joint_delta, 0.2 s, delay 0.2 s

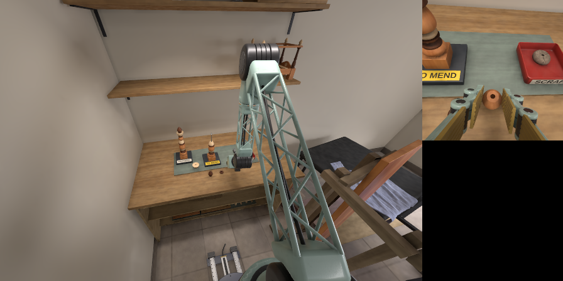R joints 10 59 132 0 -51 0, 769 -135 93, 63 -12 -77, -18 -98 0, 37. Torso joints 334. Base. Camera 63 191 934, 76 -17 -63, -22 -98 0

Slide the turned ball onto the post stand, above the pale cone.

R478404501498594498492
